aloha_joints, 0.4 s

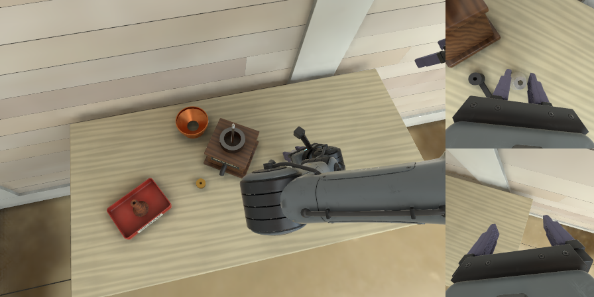R joints -33 -1 -1 138 10 -76 165, 339 -255 265, 49 -2 -87, 8 -100 6, 94. L joints 47 46 -121 101 13 -49 -86, 355 203 63, 52 -8 -85, -14 -99 0, 36. Torso joints 642. Base. Camera 165 598 955, 34 -22 -92, -55 -84 0
[0.820, 0.794, -2.106, 1.768, 0.226, -0.861, -1.508, 0.38, -0.576, -0.014, -0.022, 2.412, 0.172, -1.324, 2.874, 1.00, 0.642, 0.000, 0.000, 0.000]

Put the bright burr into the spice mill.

[0.819, 0.793, -2.107, 1.767, 0.227, -0.860, -1.509, 0.00, -0.576, -0.016, -0.021, 2.412, 0.171, -1.324, 2.874, 1.00, 0.642, 0.000, 0.000, 0.000]
